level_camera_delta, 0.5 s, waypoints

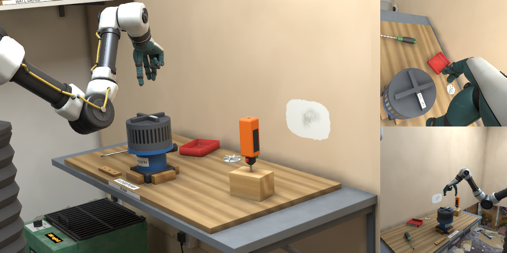R -155 295 1902, -1 100 0, 26 0 97, 79, tips 15 3 125, 24 102 126, 7 92 126, -10 40 66, -22 39 60. Base. Camera 640, -2 23 97, 100 7 0

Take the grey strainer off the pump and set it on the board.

R491528544500490500488t500510500i500498501m500493500l501500499 B500500500
